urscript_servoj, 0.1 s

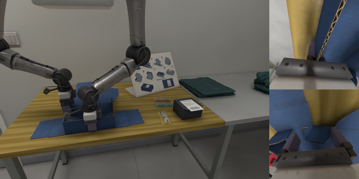R joints -18 32 -73 104 -8 -69 -12, -3 -119 68, -2 0 -100, -100 0 2, 94. L joints -8 9 -60 83 -2 -70 -29, 152 8 24, 1 -1 -100, -100 -1 -1, 2. Torso joints 648. Base. Camera 775 89 480, -90 19 -40, 21 98 -1
servoj([-0.3065, 0.5614, -1.2755, 1.8213, -0.1312, -1.2104, -0.2073]) # right
rq_move(0) # right
servoj([-0.1315, 0.1613, -1.0387, 1.4417, -0.0360, -1.2285, -0.5030]) # left
rq_move(249) # left
set_torso([0.648])
set_base([0.000, 0.000, 0.0000])

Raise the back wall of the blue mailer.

servoj([-0.2740, 0.5709, -1.2554, 1.8686, -0.0983, -1.2499, -0.2340]) # right
servoj([-0.1287, 0.1568, -1.0457, 1.4163, -0.0369, -1.2158, -0.5100]) # left
rq_move(255) # left
set_torso([0.647])
set_base([0.000, 0.000, -0.0003])
